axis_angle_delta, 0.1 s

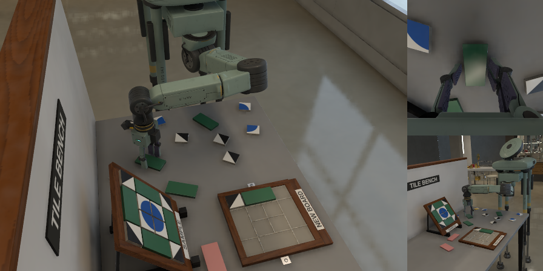R 568 -289 27, 0 0 -100, -75 66 0, 56. Base. Camera 1384 -358 885, -69 23 -69, 31 95 0

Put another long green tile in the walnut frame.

position: 0.0 0.0 -0.4; rotation: -0.52 -0.62 0.58 0.1; gripper: 4.1
base: 0.0 0.0 0.0
